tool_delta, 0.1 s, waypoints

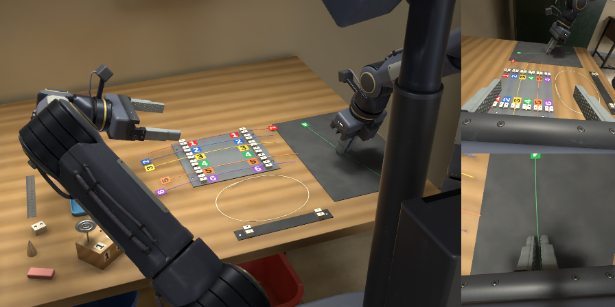R 247 790 1231, -22 92 32, 83 0 55, 8. L -139 668 1142, 89 31 33, 35 -1 -94, 110. Base. Camera 807, -1 55 84, 100 1 0

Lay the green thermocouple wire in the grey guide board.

R499500502500500500501 L500500500 B500500500
